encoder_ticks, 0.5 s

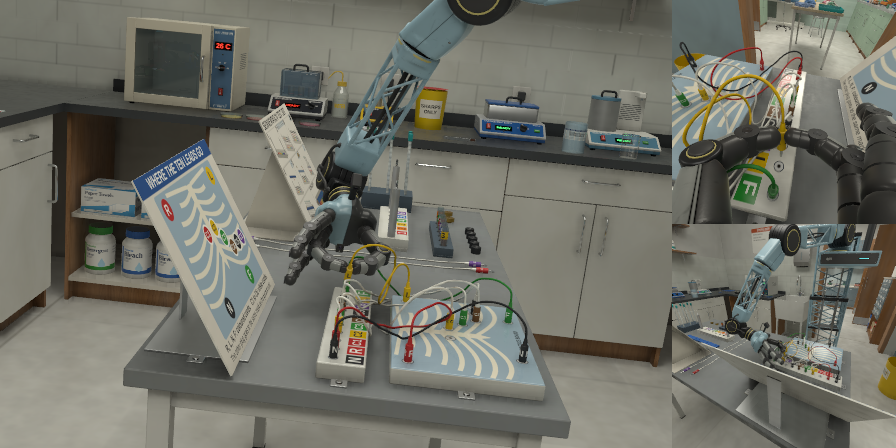R joints 33 97 -11 55 -120 -90 107, 663 -221 884, 5 91 -41, 100 -3 5, 3, tips 0 -16 158, 30 96 176, 0 10 161, -30 96 176. Torso joints 832. Camera 908 1137 1298, -15 -96 -24, -99 13 9
2426,3147,1925,2670,680,1029,3262,3,0,-16,158,30,96,176,0,10,161,-30,96,176,832

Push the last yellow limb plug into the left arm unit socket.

2430,3188,1921,2614,685,1023,3274,0,0,2,146,30,95,176,0,-19,140,-30,95,176,832
